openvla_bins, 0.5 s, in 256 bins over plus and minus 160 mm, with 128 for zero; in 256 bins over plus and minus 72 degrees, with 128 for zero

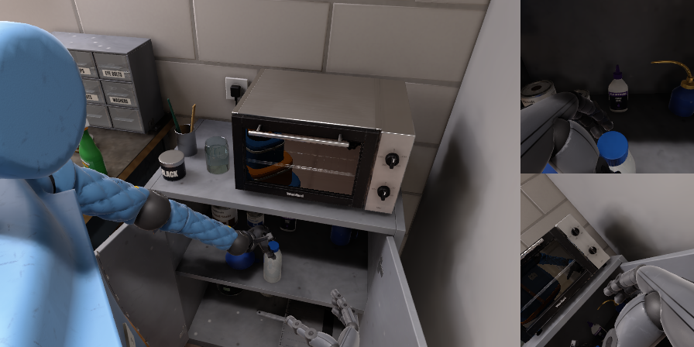R 108 268 698, -46 -37 81, 88 -27 38, 90, tips 17 -6 124, 28 100 125, 6 100 125, -17 100 121. L 37 250 1220, 52 63 57, 11 61 -78, 59, tips 17 -9 124, 27 -84 125, 6 -84 125, -16 -85 121. Camera 1574, 0 -80 -60

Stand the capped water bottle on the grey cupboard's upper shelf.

128 128 128 128 128 128 237 128 128 128 128 128 128 128 128 128 128 128 128 109 117 112 128 128 128 175 128 130 128 128 127 128 128 126 128 128 126 128
